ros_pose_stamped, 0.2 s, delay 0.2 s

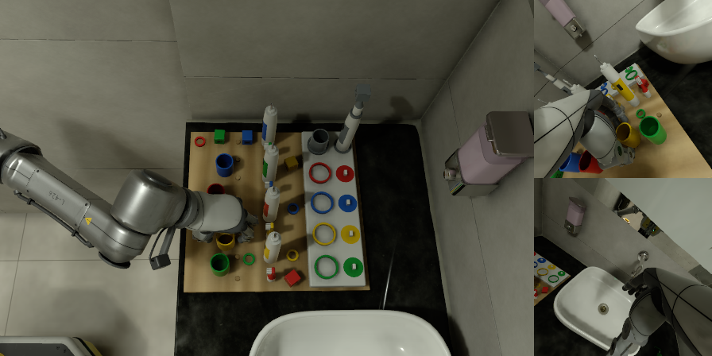R 619 61 388, 0 0 -100, 100 0 0, 104, tips 9 -10 133, 25 112 135, 7 113 135, -11 113 131. L 584 389 44, 0 0 -100, -98 -19 0, 45, tips 14 -20 134, 25 -81 135, 6 -81 135, -11 -44 71. Camera 622 135 926, 4 39 -92, 100 0 5
right_pose: {position: {x: 0.6188, y: 0.0609, z: 0.3883}, orientation: {x: 0.707, y: 0.707, z: -0.001, w: 0.000}}
right_gripper: {position: 0.1037}
right_thumb: {thumb_x: 0.0088, thumb_y: -0.0099, thumb_z: 0.1331}
right_index: {index_x: 0.0249, index_y: 0.1122, index_z: 0.1349}
right_middle: {middle_x: 0.0065, middle_y: 0.1127, middle_z: 0.1353}
right_ring: {ring_x: -0.0114, ring_y: 0.1131, ring_z: 0.1314}
left_pose: {position: {x: 0.5842, y: 0.3893, z: 0.0440}, orientation: {x: 0.771, y: -0.637, z: -0.002, w: 0.001}}
left_gripper: {position: 0.0446}
left_thumb: {thumb_x: 0.0136, thumb_y: -0.0202, thumb_z: 0.1336}
left_index: {index_x: 0.0255, index_y: -0.0811, index_z: 0.1354}
left_middle: {middle_x: 0.0064, middle_y: -0.0809, middle_z: 0.1350}
left_ring: {ring_x: -0.0107, ring_y: -0.0439, ring_z: 0.0712}

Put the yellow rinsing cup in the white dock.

right_pose: {position: {x: 0.6191, y: 0.0610, z: 0.3882}, orientation: {x: 0.707, y: 0.707, z: -0.001, w: 0.000}}
left_pose: {position: {x: 0.5848, y: 0.3889, z: 0.0435}, orientation: {x: 0.771, y: -0.637, z: -0.001, w: 0.001}}
left_gripper: {position: 0.0363}
left_thumb: {thumb_x: 0.0141, thumb_y: -0.0237, thumb_z: 0.1336}
left_index: {index_x: 0.0255, index_y: -0.0759, index_z: 0.1354}
left_middle: {middle_x: 0.0064, middle_y: -0.0774, middle_z: 0.1350}
left_ring: {ring_x: -0.0107, ring_y: -0.0440, ring_z: 0.0713}
